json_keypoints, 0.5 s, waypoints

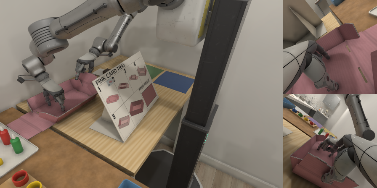R 535 125 112, 0 38 -92, -1 92 38, 50, tips 11 7 134, 16 100 135, 7 47 80, -11 43 71. L 549 316 18, -1 0 -100, 99 16 -1, 52, tips 11 -3 134, 16 -96 136, 7 -47 79, -11 -44 70. Base. Camera -196 785 630, 40 -74 -54, -86 -51 7
{"right": {"points": [534.4, 78.9, 223.0, 535.1, 92.2, 98.7, 534.7, 157.0, 125.4], "thumb": [11.4, 7.2, 134.2], "index": [16.1, 100.1, 135.3], "middle": [6.7, 46.8, 80.2], "ring": [-10.9, 43.5, 71.2]}, "left": {"points": [549.5, 316.3, 138.0, 584.3, 322.3, 17.8, 512.9, 310.6, 18.3], "thumb": [10.8, -3.2, 134.0], "index": [16.4, -96.1, 135.7], "middle": [6.6, -47.2, 79.3], "ring": [-11.0, -44.1, 70.1]}, "base": [0.0, 0.0, 0.000]}

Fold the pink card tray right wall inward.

{"right": {"points": [535.4, 38.2, 248.9, 535.9, 56.2, 126.8, 535.7, 109.2, 148.0], "thumb": [12.3, 17.2, 134.2], "index": [17.1, 86.2, 136.3], "middle": [6.7, 46.8, 78.2], "ring": [-10.9, 43.5, 69.2]}, "left": {"points": [547.0, 326.2, 160.6, 583.9, 335.3, 40.7, 511.0, 317.3, 40.5], "thumb": [11.0, -2.0, 134.0], "index": [16.5, -99.3, 135.3], "middle": [6.6, -47.2, 79.4], "ring": [-11.0, -43.1, 71.1]}, "base": [0.1, 0.0, 0.000]}
